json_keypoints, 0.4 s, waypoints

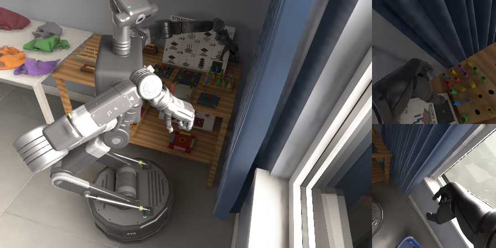R 207 -335 1129, 0 0 -100, 100 8 0, 23, tips 15 20 125, 15 73 125, 7 44 74, -10 40 66, -22 39 59. L 612 439 899, 0 -1 -100, -94 35 0, 56, tips 15 2 125, 15 -94 126, 6 -44 74, -10 -40 66, -21 -39 60. Base. Camera 100 -948 1757, 15 70 -70, 99 -13 8
{"right": {"points": [206.5, -334.9, 1248.9, 185.3, -337.2, 1128.8, 228.4, -333.6, 1129.0], "thumb": [14.7, 20.1, 124.8], "index": [15.2, 73.3, 125.5], "middle": [6.6, 43.6, 74.0], "ring": [-10.2, 40.1, 65.7], "little": [-21.6, 39.2, 59.3]}, "left": {"points": [611.7, 440.1, 1018.7, 576.3, 452.4, 898.6, 647.1, 426.2, 898.8], "thumb": [15.2, 1.6, 124.6], "index": [15.1, -94.3, 125.7], "middle": [6.2, -43.5, 74.5], "ring": [-9.8, -39.9, 66.1], "little": [-21.5, -39.0, 59.6]}, "base": [0.0, 0.0, 0.000]}

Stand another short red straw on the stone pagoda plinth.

{"right": {"points": [206.6, -334.9, 1248.8, 185.3, -337.2, 1128.8, 228.5, -333.6, 1128.9], "thumb": [14.6, 20.2, 124.8], "index": [15.1, 73.7, 125.4], "middle": [6.6, 43.6, 74.1], "ring": [-10.3, 40.0, 65.7], "little": [-21.3, 39.2, 59.3]}, "left": {"points": [626.6, 450.0, 926.0, 590.8, 463.6, 806.1, 661.7, 437.4, 805.8], "index": [15.1, -93.8, 125.5], "middle": [6.2, -43.3, 74.6], "ring": [-10.2, -40.5, 65.7], "little": [-21.1, -39.0, 59.5]}}
